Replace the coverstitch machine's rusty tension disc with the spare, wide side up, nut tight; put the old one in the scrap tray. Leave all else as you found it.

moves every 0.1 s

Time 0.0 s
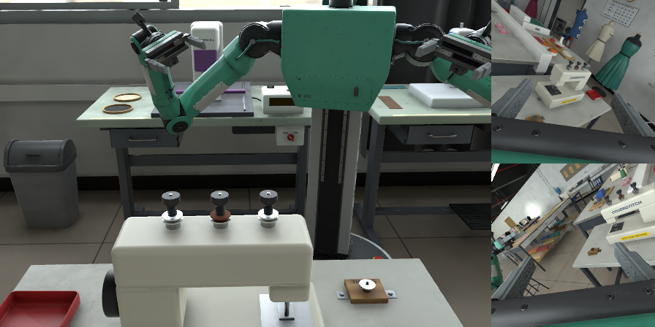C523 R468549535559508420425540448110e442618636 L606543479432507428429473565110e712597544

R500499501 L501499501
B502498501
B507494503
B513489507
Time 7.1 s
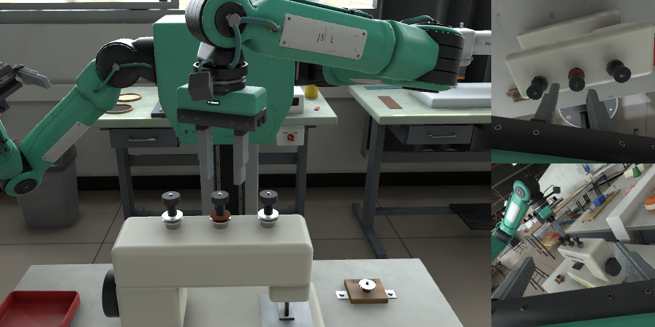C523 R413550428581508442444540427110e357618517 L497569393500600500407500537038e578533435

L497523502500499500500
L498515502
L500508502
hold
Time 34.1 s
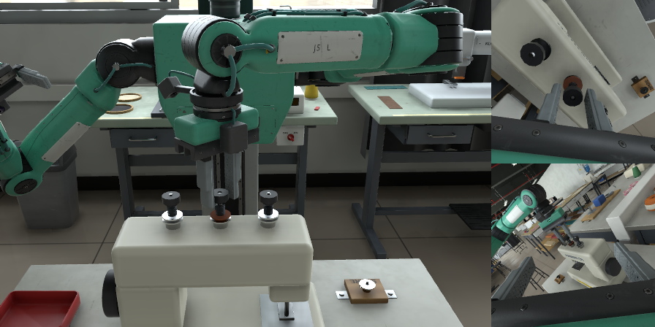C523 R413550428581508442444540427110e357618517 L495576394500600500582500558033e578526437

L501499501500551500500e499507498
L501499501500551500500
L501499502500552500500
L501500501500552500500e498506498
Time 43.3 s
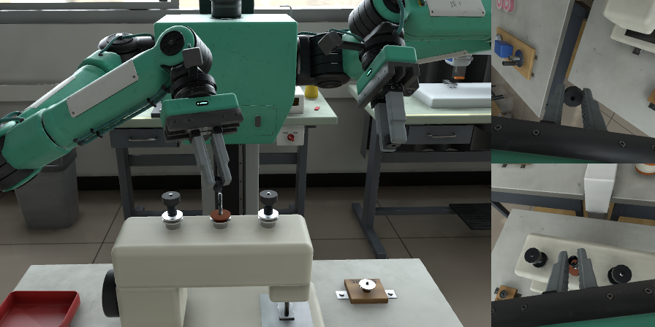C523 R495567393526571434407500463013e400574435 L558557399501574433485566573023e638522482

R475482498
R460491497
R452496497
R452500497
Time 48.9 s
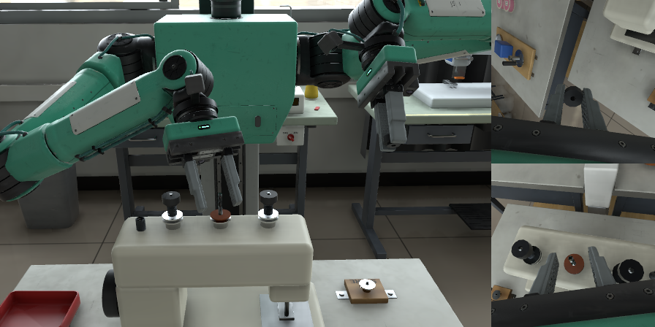C523 R496578393526571434407500463042e399580437 L558557399501574433485566573023e638522482

R500502501
R500505502
R500506502
R499505501
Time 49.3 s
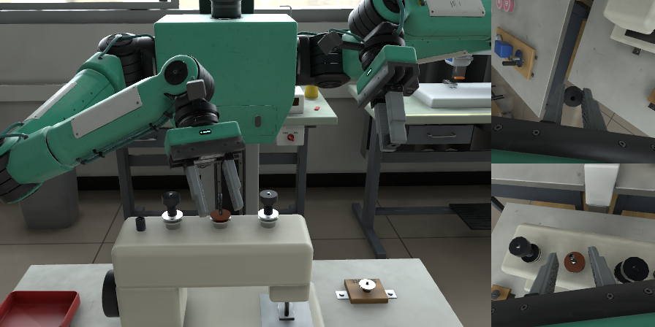C523 R496580393526571434407500463042e399581437 L558557399501574433485566573023e638522482

R499503501
R499501501
hold
R499500501500500500480
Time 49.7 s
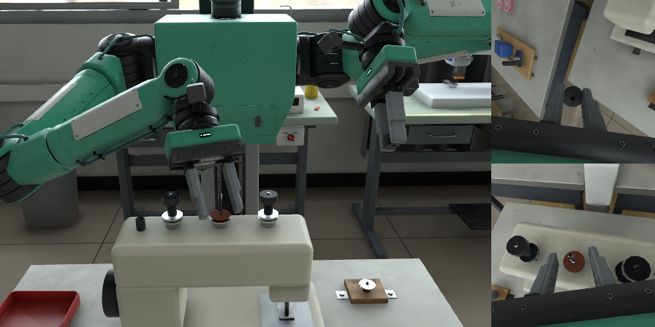C523 R496581393526571434407500463042e398582438 L558557399501574433485566573023e638522482

hold
hold
hold
R500498501
R500493501
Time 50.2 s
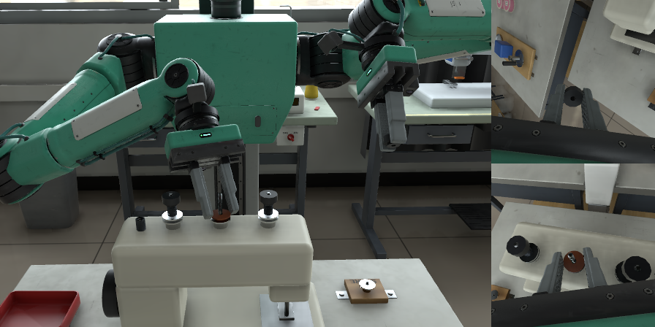C523 R496581393526571434407500463028e398582438 L558557399501574433485566573023e638522482

R499487502500500500490
R499482502
R499478501
R498476501
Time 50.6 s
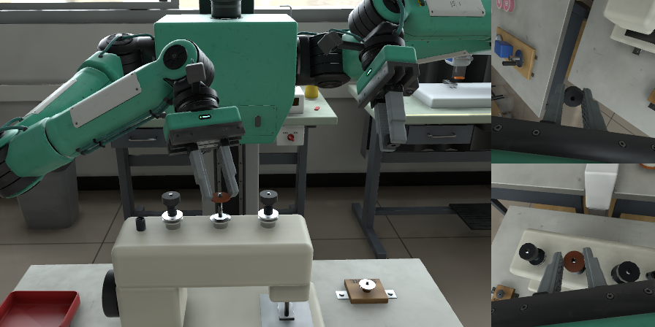C523 R496573393526571435407499463028e400578436 L558557399501574433485566573023e638522482

R494476502
R480481504
R464487507
R452493508
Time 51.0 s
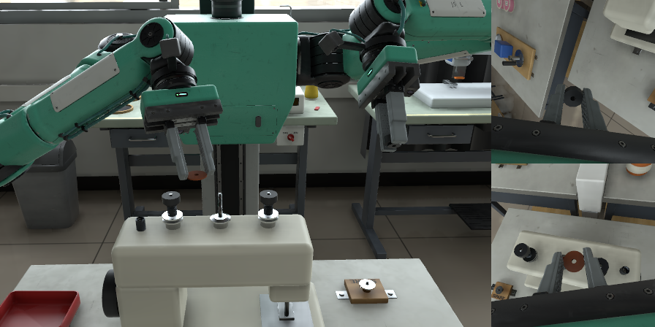C523 R485566395526571434407500463028e394574437 L558557399501574433485566573023e638522482

R449499509500499500500
R449501509
R449501509
R449500510501499500500
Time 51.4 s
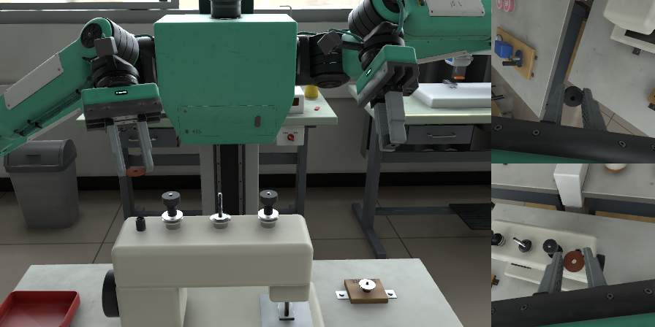C523 R463566398527571435408500461028e373575449 L558557399501574433485566573023e638522482

R449501510
R450506509
R451511508
R453517508500499501500
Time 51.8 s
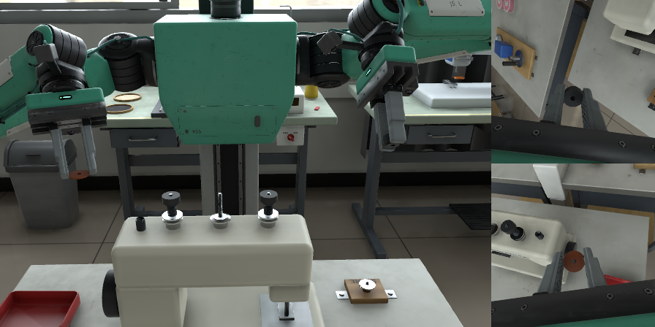C523 R441570402527571436408500461028e354576468 L558557399501574433485566573023e638522482

R456524507
R462531506e470493551
R468537505501500500500e475491547
R475543503501499500500
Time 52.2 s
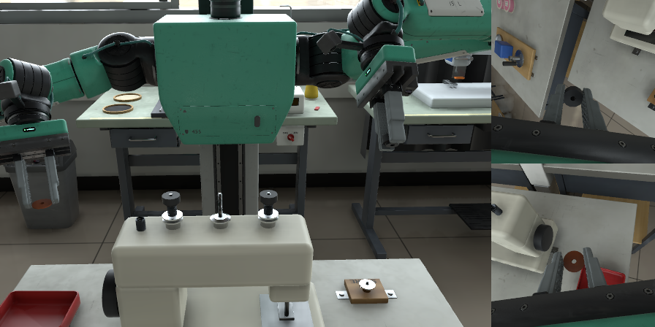C523 R425585404528572437409500460028e340573491 L557557399501574433485566573023e638522482

R480546502
R484547502500500501500
R487548502500500501500
R488549501
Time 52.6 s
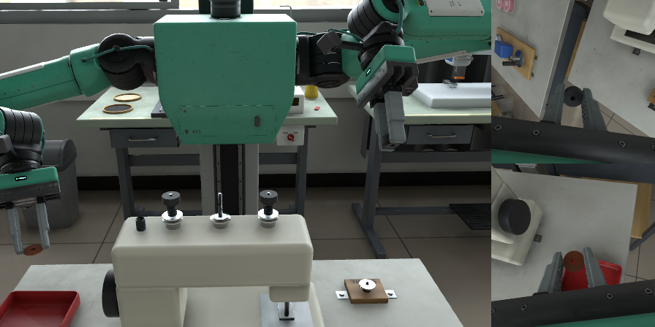C523 R418607405528573437409500459028e336572503 L557557399501574433485566573023e638522482

R488548501501499500500
R489546502
R490540501
R493528501500500501500
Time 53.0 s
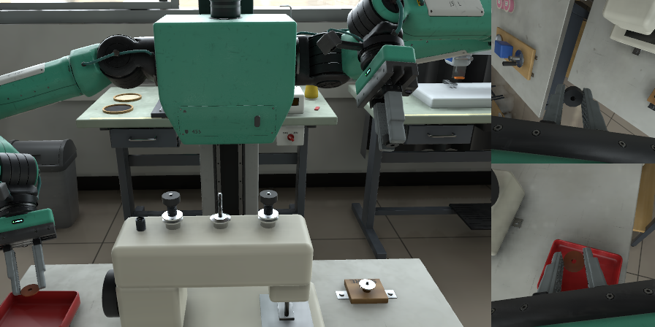C523 R413626405529573438409500458028e335574507 L557557399501574433485566573023e638522482

R496516501
R498507501
R500501501
hold
hold
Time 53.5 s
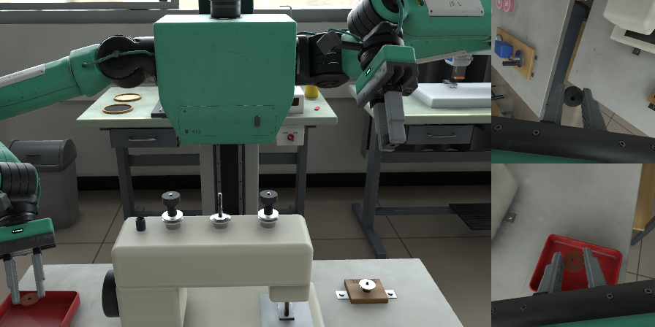C523 R413629405528573438409499458028e336575508 L557557399501574433485566573023e638522482

hold
hold
R501499501
R502499501
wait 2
